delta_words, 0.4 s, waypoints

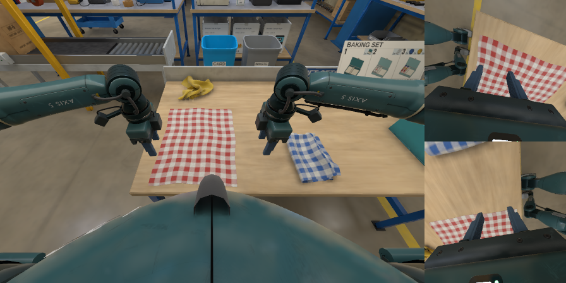R 164 390 302, 0 100 1, 2 1 -100, 52. L -183 393 300, 1 100 0, -8 1 100, 52. Base. Head 0 52. Camera 545, 0 78 62, 100 0 0

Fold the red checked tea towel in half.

R left 1 near 1 L near 1 B499536500 E499500
